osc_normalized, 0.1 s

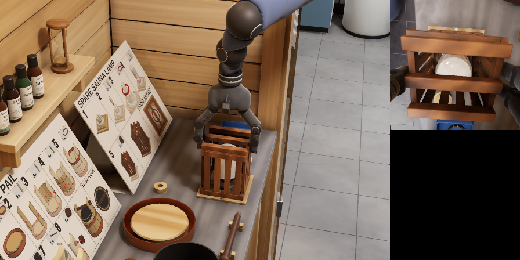R 763 -153 148, -1 1 -100, 98 22 0, 115, tips 0 -70 177, 15 68 178, -15 67 178. Base. Camera 219 1205 1062, 36 -78 -52, -90 -43 2

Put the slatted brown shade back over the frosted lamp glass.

[0.000, 0.001, 0.003, 0.000, 0.000, -0.011, -0.56, 0.000, -0.009, 0.000, 0.000, 0.009, 0.000, 0.000, 0.009, 0.000, 0.000, 0.000, 0.000]
